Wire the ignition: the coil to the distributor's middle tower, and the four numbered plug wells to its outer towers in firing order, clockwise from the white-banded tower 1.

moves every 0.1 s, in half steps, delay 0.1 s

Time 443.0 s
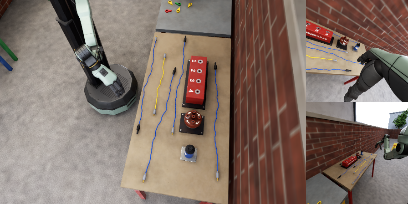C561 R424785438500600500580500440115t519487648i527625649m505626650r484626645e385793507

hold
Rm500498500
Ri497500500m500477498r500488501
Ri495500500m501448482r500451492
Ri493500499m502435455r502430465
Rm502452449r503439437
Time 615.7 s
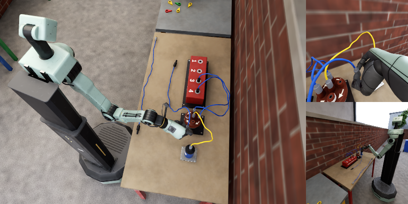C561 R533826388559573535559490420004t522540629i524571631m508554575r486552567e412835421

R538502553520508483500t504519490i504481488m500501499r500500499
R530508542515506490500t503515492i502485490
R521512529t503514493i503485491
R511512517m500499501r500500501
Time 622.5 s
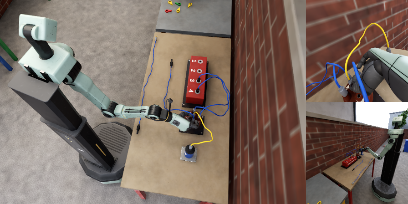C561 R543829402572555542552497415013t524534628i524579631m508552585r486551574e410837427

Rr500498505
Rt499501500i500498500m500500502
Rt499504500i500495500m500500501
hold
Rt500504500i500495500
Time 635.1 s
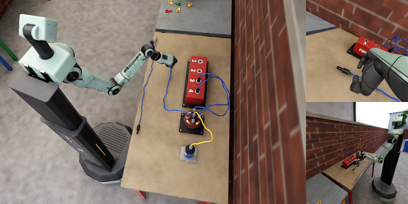C561 R509855528507597523599497486015t522533629i523580631m508552590r486548580e409834468

R528518498504500499500
R514508498
R506502497
hold
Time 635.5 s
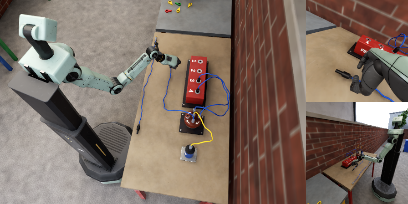C561 R515858529506597525599498486015t522533629i523580631m508552590r486548580e413832469

hold
R500500500
hold
R499504506
R498512516502498500500
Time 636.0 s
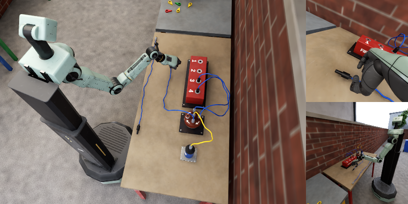C561 R515858529506597525599497486015t522533629i523580631m508552590r486548580e413832468

R500520524502496500500
R500528528500494500500
R498534527
R499536518500498500500
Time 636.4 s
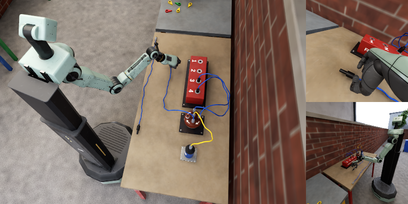C561 R515862533505597526599498489015t522533629i523580631m508552590r486548580e413832470

R499532510
R499522504
R498512502
hold
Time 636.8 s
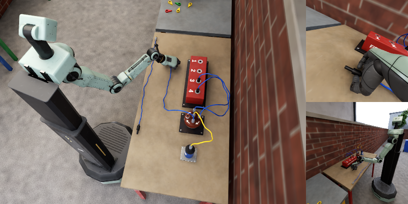C561 R514869536505597525599498490015t522533629i523580631m508552590r486548580e413832470

hold
Ri500499500
Rt500504500i501495500
hold
Rt500504500i501495500
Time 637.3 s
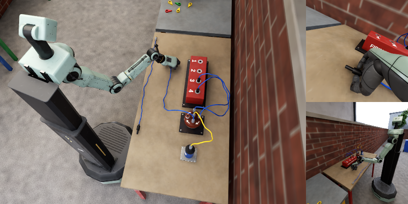C561 R514869536505597526599498490012t522534629i523578631m508552590r486548580e413832470

Ri500495500
Rt500502500i500495500
Rt500501498i500496498
Rt502514492i503485491m500500497r500500497
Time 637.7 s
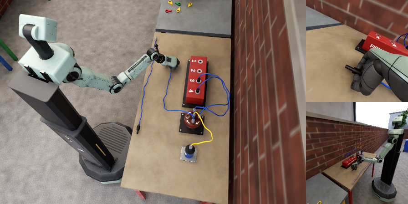C561 R514869536505597526599498489007t522537629i524573631m508552590r486548580e413832470

Rt503526485i505476483m500499496r500500496
R500500500t504530482i506473481
Rt504530483i506472482m500500496r500500496
R500490500m500500496
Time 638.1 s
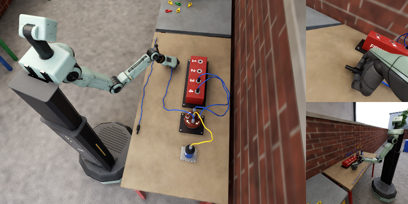C561 R514870536505597526599498489003t521539626i525571629m508552586r486548576e413832470

R500476498m500500496r500500497
R507460495497494496500t506529483i506472481m500500496r500501497
R515448492493490491500
R524446484486486486500i506471480m500500496r500501497
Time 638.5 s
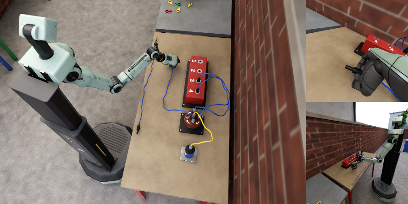C561 R515865536506597525600496491003t521540627i524572630m508552581r486549572e413831470

R531448479481480483500
R535452477479478481500m500501497r500501497
R533456477477480481500
R531462477477482481500
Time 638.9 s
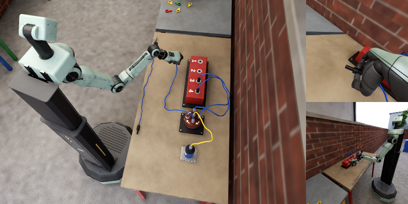C561 R523852530517598512598482508003t521540627i525572630m508553577r486550569e416830471

R531466479477482481500m500501499r500502499
R533468479475482481500
R533470477475482481500
R531472477475482481500
